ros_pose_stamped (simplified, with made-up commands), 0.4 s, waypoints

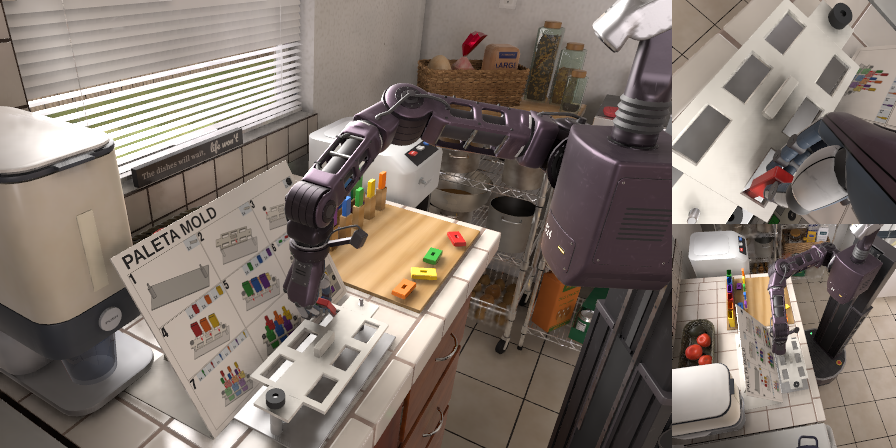R 500 26 92, -31 -50 -80, 43 68 -59, 7, tips 12 29 105, 20 47 106, 5 49 105, -9 36 47, -18 36 43. Base. Camera 473 739 643, 2 -88 -48, -100 -4 3
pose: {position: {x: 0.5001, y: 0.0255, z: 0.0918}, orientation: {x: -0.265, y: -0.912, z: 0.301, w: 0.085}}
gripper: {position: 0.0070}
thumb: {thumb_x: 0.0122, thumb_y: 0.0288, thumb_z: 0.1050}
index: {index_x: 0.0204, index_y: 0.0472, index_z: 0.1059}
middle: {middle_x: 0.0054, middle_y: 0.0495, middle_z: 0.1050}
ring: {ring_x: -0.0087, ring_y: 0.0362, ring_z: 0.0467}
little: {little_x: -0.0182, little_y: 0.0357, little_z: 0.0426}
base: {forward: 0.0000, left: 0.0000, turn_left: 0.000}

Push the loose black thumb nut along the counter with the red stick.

pose: {position: {x: 0.5083, y: 0.0410, z: 0.1129}, orientation: {x: -0.265, y: -0.914, z: 0.296, w: 0.083}}
gripper: {position: 0.0000}
thumb: {thumb_x: 0.0155, thumb_y: 0.0475, thumb_z: 0.0983}
index: {index_x: 0.0176, index_y: 0.0366, index_z: 0.1022}
middle: {middle_x: 0.0045, middle_y: 0.0426, middle_z: 0.1020}
ring: {ring_x: -0.0088, ring_y: 0.0364, ring_z: 0.0463}
little: {little_x: -0.0179, little_y: 0.0357, little_z: 0.0426}
base: {forward: 0.0000, left: 0.0001, turn_left: 0.000}
